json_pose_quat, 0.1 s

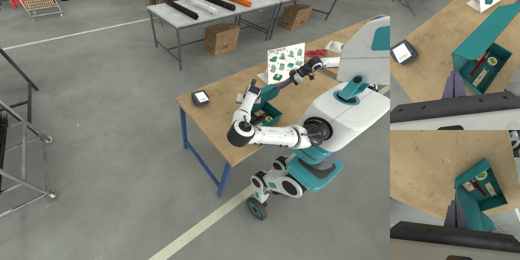R 455 -158 985, 40 38 -84, -66 75 3, 2. L 458 165 987, 39 -39 -84, -67 -74 3, 2. Base. Camera -42 863 1721, 53 -34 -78, -54 -84 -1
{"right": {"position": [0.455, -0.158, 0.985], "rotation": [0.263, -0.335, 0.898, 0.113], "gripper": 0.002}, "left": {"position": [0.458, 0.165, 0.987], "rotation": [0.115, 0.895, -0.342, 0.262], "gripper": 0.002}, "base": [0.000, 0.000, 0.000]}

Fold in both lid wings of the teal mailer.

{"right": {"position": [0.449, -0.148, 0.986], "rotation": [0.268, -0.225, 0.934, 0.074], "gripper": 0.000}, "left": {"position": [0.451, 0.154, 0.987], "rotation": [0.078, 0.932, -0.232, 0.267], "gripper": 0.000}}
